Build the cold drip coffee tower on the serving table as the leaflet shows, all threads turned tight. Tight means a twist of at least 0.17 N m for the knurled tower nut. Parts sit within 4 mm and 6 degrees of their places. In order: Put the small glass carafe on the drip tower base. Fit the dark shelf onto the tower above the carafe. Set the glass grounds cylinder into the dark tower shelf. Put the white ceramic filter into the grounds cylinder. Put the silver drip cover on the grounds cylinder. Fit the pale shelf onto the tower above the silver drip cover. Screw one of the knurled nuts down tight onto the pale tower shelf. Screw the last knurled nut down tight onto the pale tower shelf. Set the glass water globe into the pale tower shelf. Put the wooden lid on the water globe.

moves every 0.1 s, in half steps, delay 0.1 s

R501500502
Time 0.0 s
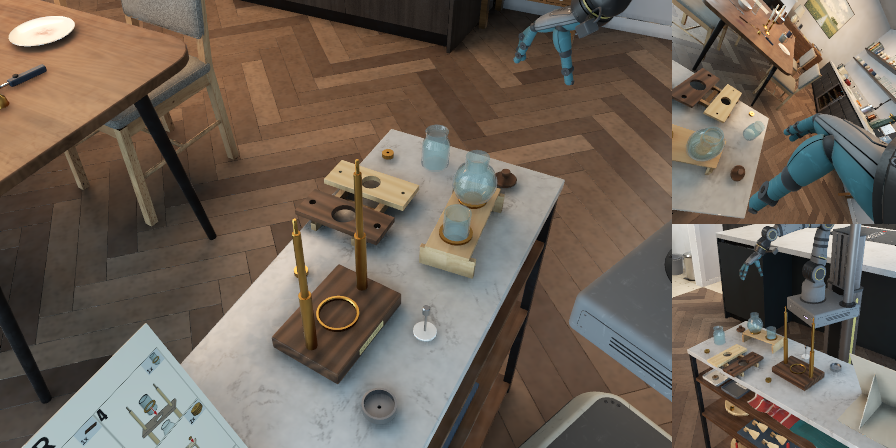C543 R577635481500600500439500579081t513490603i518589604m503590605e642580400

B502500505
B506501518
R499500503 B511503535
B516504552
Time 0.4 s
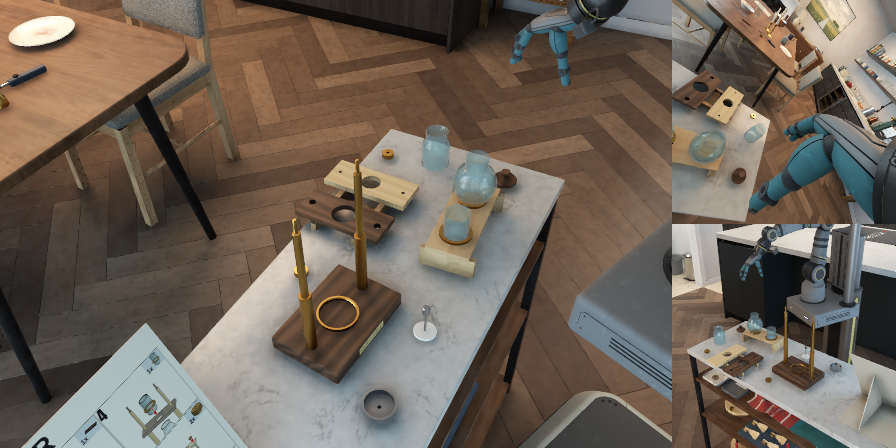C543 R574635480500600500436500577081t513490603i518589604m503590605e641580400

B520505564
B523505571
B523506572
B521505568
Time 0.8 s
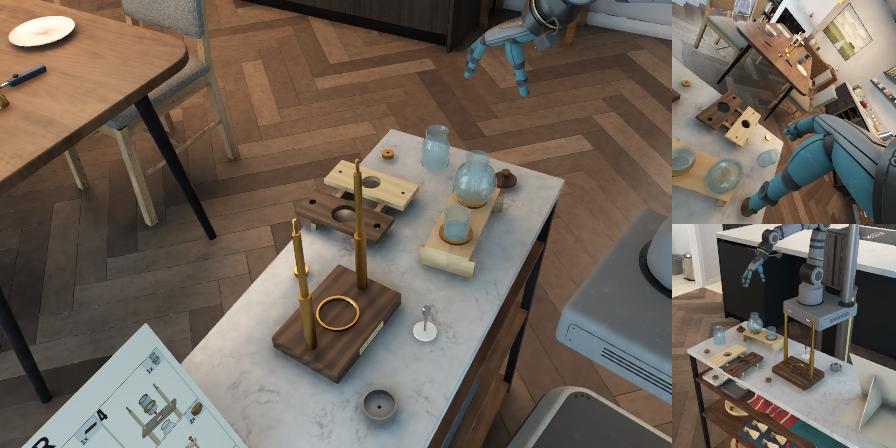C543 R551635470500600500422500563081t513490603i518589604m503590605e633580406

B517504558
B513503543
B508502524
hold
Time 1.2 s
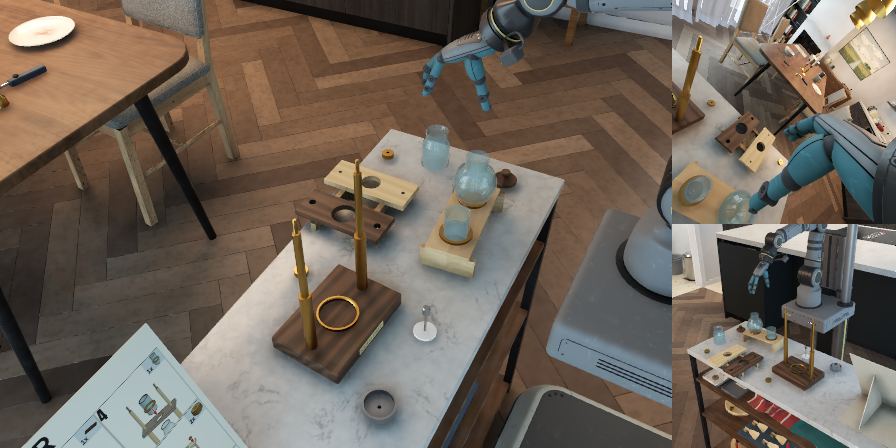C543 R538635462500600500415500553081t513490603i518589604m503590605e628580408

hold
hold
R501510514t500505501i500495501m500494500 B500500501
R501522531t500511501i500489501m500489500
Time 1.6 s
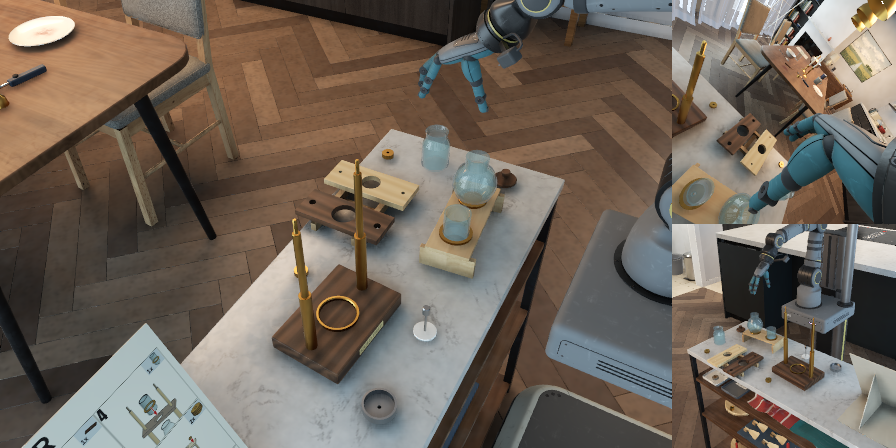C543 R538635461500600500415500552081t513490604i518588605m503589605e627580408

R502546563500504500500t500508501i500494501m500489500
R502568592500506500500t500505500i500495500m500495500
R506590620500508500500t500503500
R507602634500510500500t500518501i500488501m500495500
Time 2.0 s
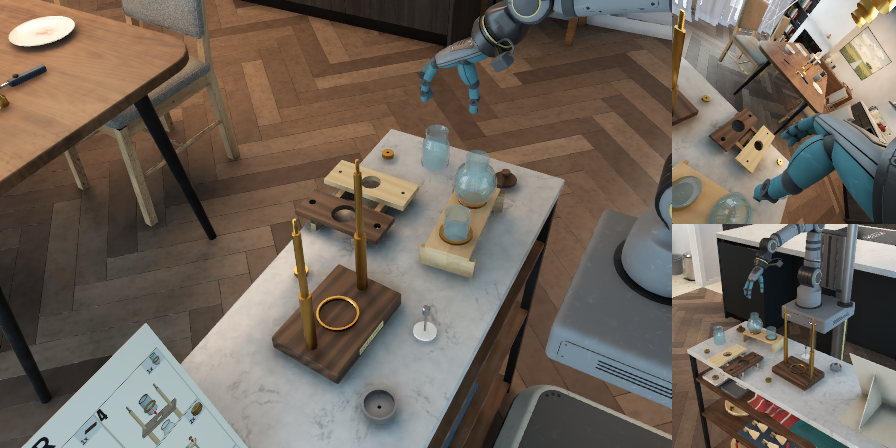C543 R538642470500600500415500553068t513499605i518580606m503579605e623579411

R511610641500512500500t500502500i500498500m500498500
R513612645502514500500t500512500i500493500m500495500
R516614646502514500500t500493499i500504499m500501500
R516614646502514500500
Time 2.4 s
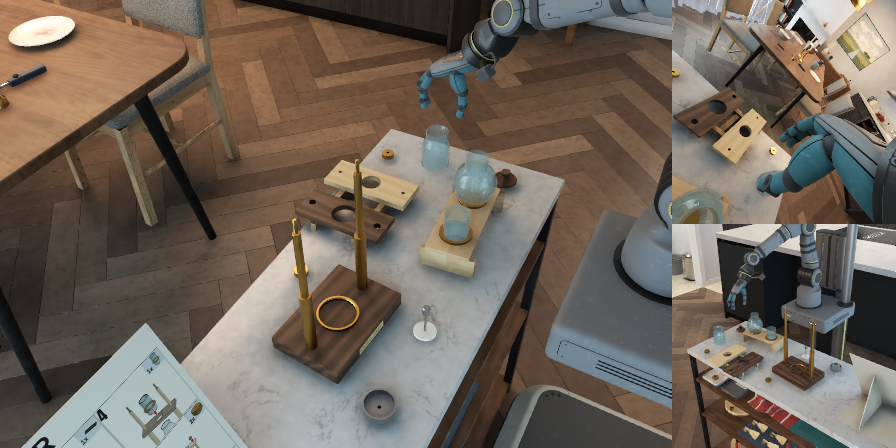C543 R539661494500600499419501559053t513509605i518573606m503575605e604580424

R514612638502510502500
R513604626502508502500
R510582600
R508558572
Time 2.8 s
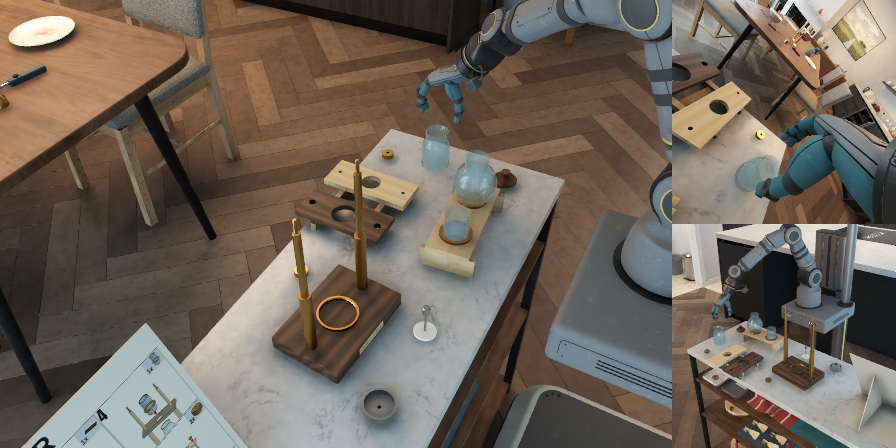C543 R542677514501600500422501563063t513502604i518577605m503577605e592589440

R503532542500502502500
hold
hold
hold
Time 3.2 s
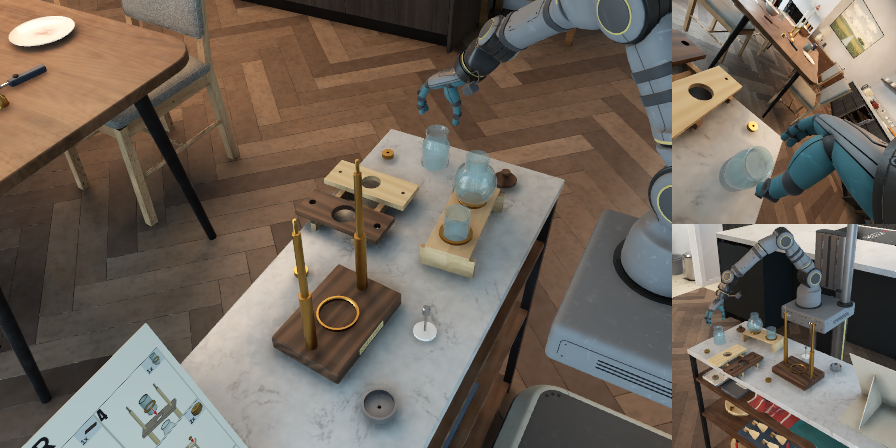C543 R542681520500600500423500564063t513502604i518577605m503577605e591592445

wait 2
R498510498
R495522495
R492542493
R492554493
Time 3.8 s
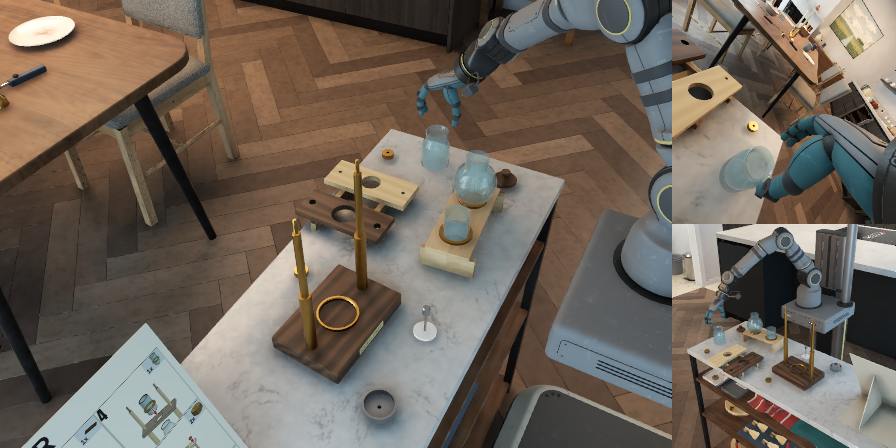C543 R542682519500600500423500564063t513502604i518577605m503577605e591592446

R495556495
R497548497
hold
R500514500
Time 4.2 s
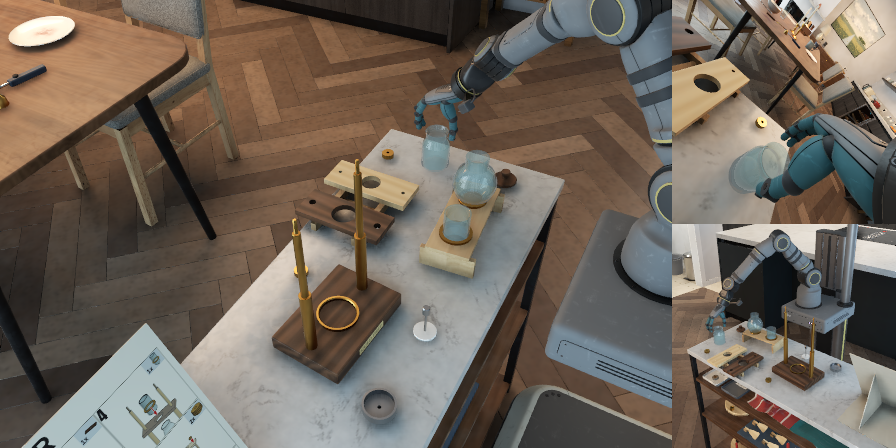C543 R541691518500600500423500564063t513502604i518577605m503577605e591595450

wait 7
R500500502
hold
hold
hold
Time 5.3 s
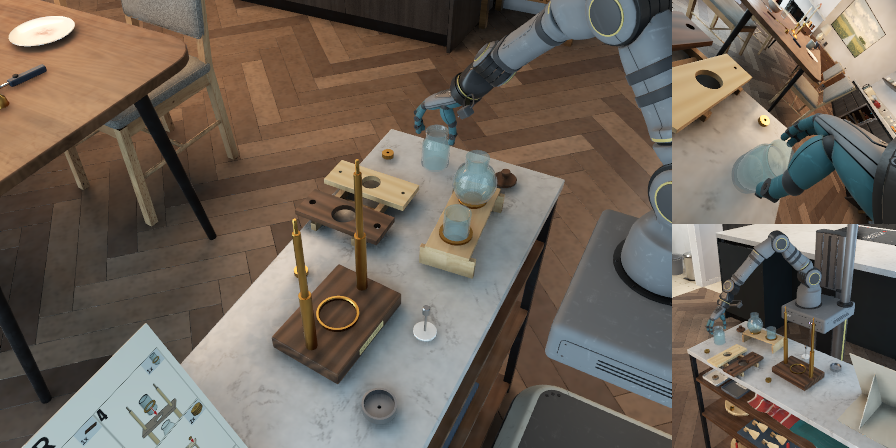C543 R541692518500600500423500564063t513502604i518577605m503577605e591596451

Rt500503500i500497500m500497500
R500502500t500505500i500495500m500495500
Rt500505500i500495500
Rt500505500i500495500m500495500
Rt500505500i500495500m500495500
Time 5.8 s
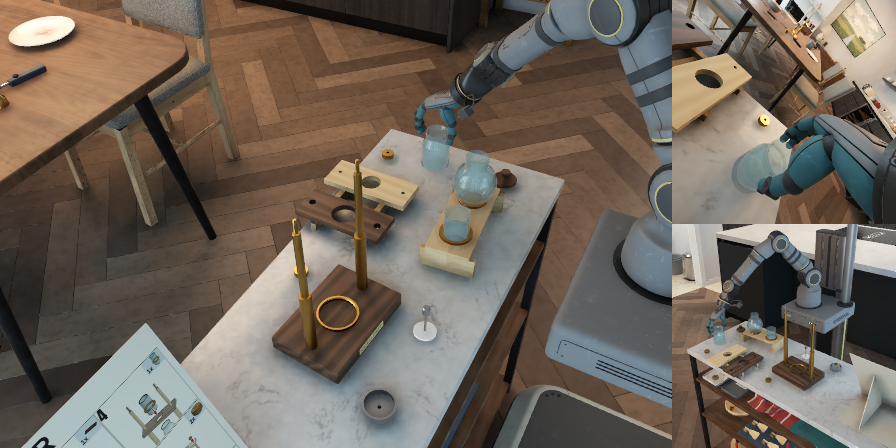C543 R541693518500600500423500564053t513506604i518572605m504572605e591596451

Rt500505500i500495500m500495500
Rt500505500i500495500m500495500
Rt500505500i500495500m500495500
Rt500504500i500495500m500495500
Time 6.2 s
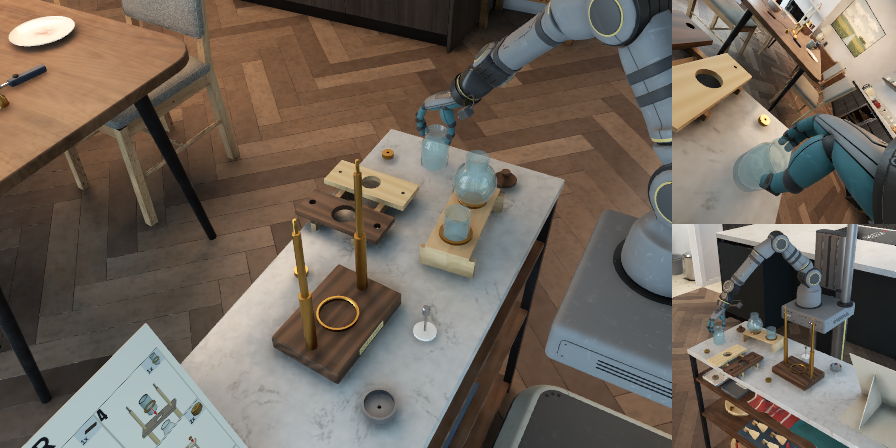C543 R541693518500600500423500564043t513511604i518566605m504566605e591596451

Rt500499500i500498500m500495500
Rt500503500m500499500
Rt501510499i500495499m500498499
Rt501518497i500491498m500497498
Ri500490498m500495498
R500490500t501517497i499489498m500493499
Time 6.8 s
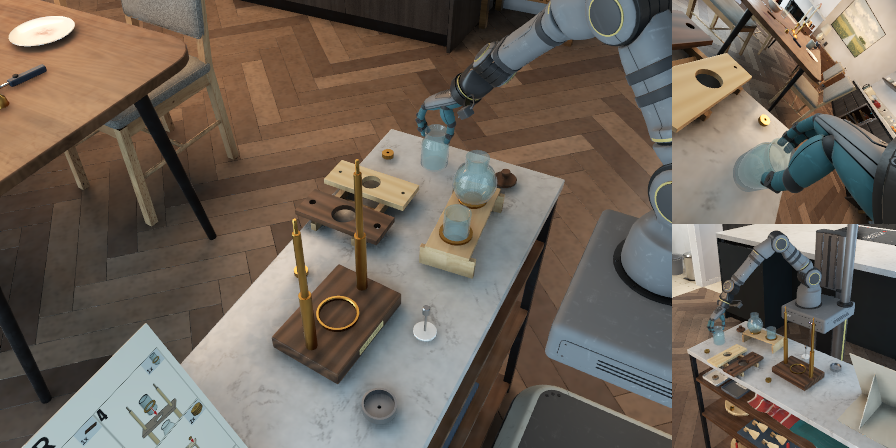C543 R541693518500600500423500564038t513514604i518564605m503564605e591596451

R500474500
R497444495
R491410488
R481384469
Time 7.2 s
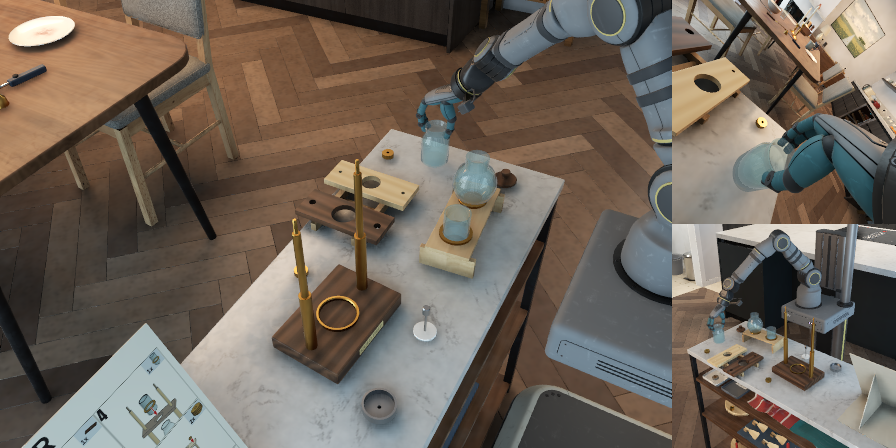C543 R540686518500600500423500564038t513513604i517563605m503564605e591593447

R468374448
R455378424
R444392406
R438406393
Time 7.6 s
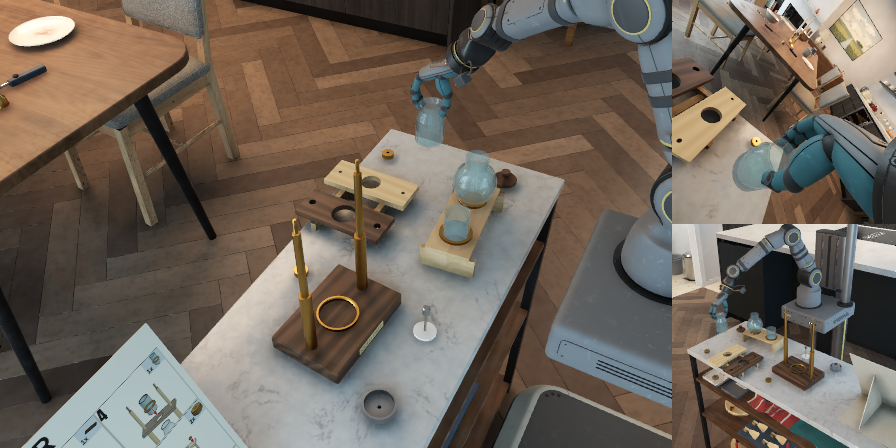C543 R534667508500600500423500564038t513513604i517563605m503563605e593586434

R432422384
R426434379500502500500
R424444376
R419450372
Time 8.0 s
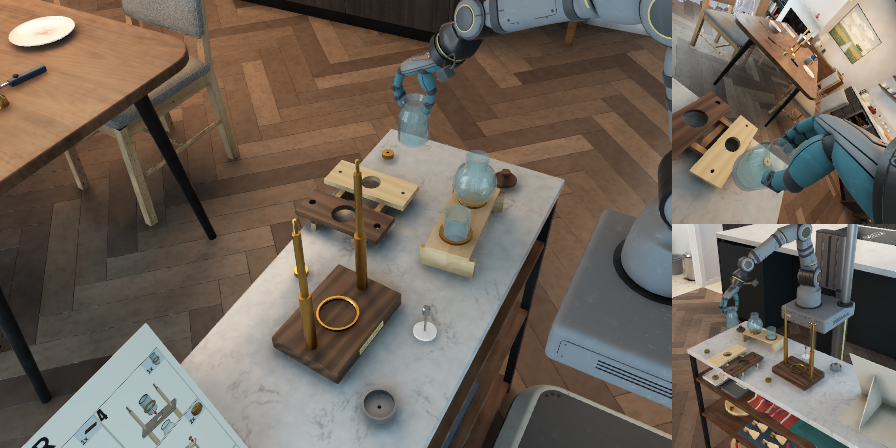C543 R523656490500600500423500564038t513513604i517563605m503563606e597582423

R416456371
R412460372500502500500
R409464375
R407470377
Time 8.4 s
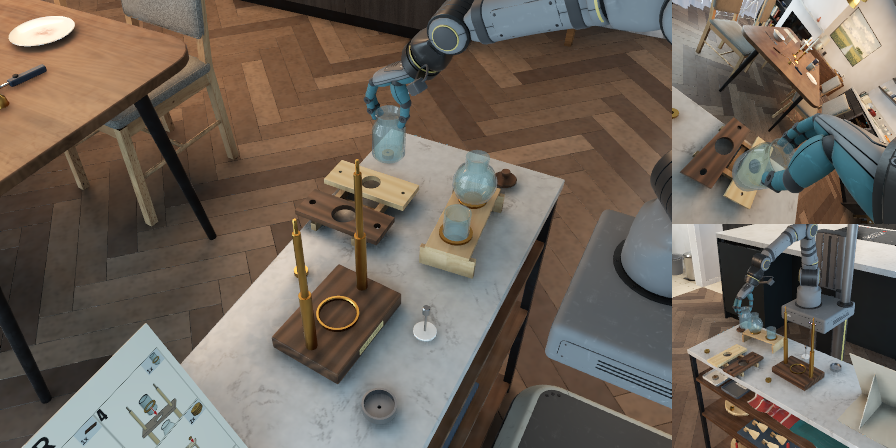C543 R510650470500600501423500564038t513513604i517563605m503563606e597581417

R405476377498502500500
R403482376
R403488374e441524456
R407496373
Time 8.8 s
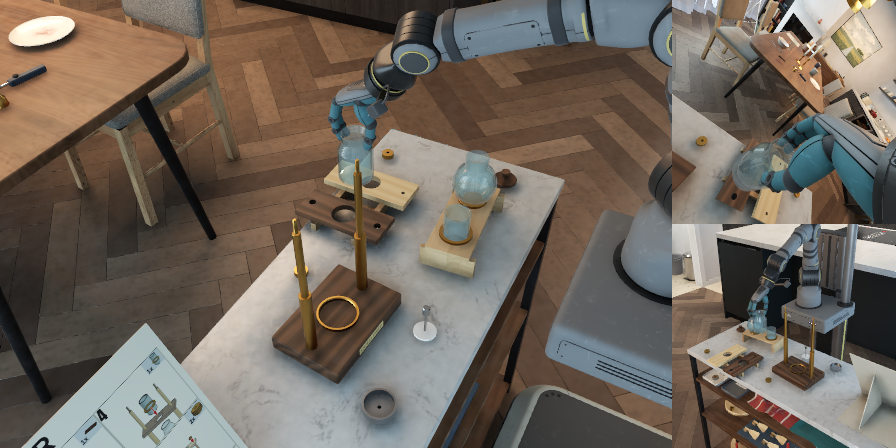C543 R495646450500600500424500565038t513513604i517563605m503563606e590584412

R414510369
R430530370
R452558373
R479586386
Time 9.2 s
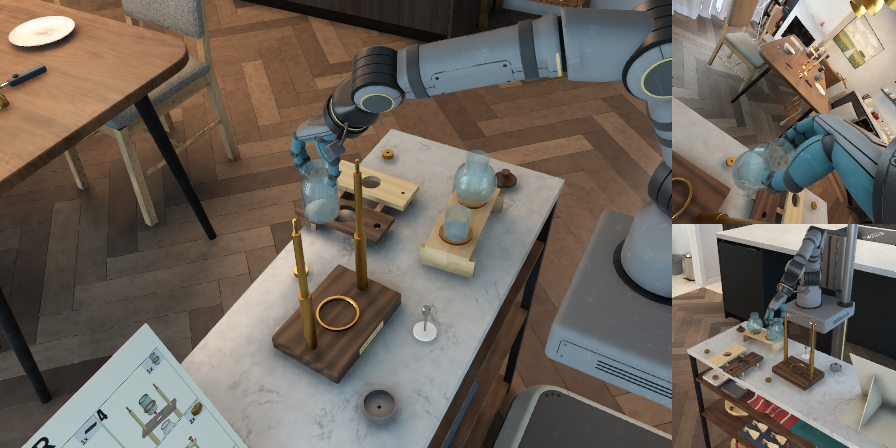C543 R483650430500600500424500565038t513513604i517563605m503563606e581589404

R506610405t500517497m501494498
R526624425
R539630442
R538618459
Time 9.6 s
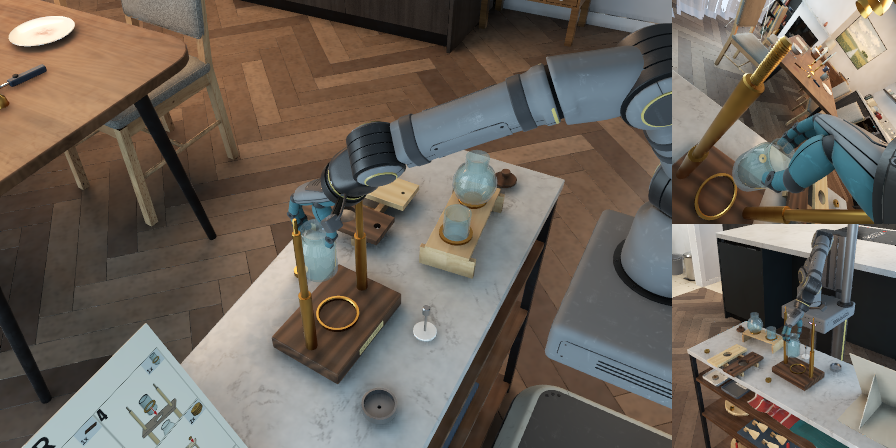C543 R485668416500600500424500565038t512513604i517563605m504564605e579592397

R530594477
R518564490
R510534498
hold
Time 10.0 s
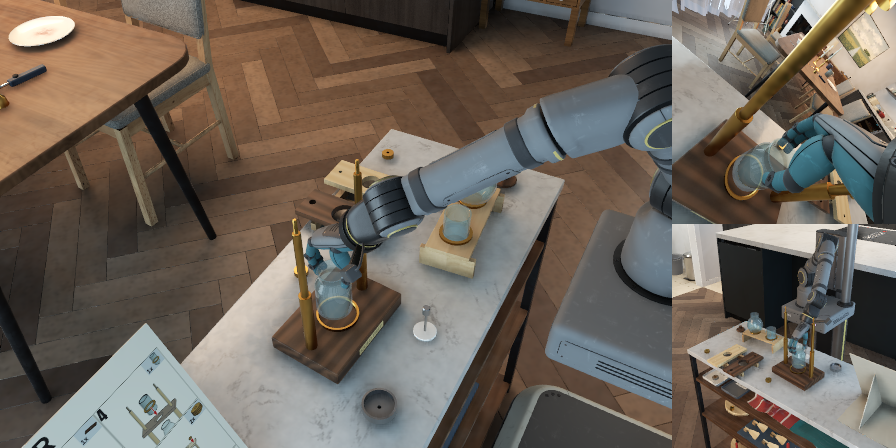C543 R488681413500600500424500565038t512513604i517563605m504564605e578594393

hold
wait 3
R501498506
R502498508
R502500508
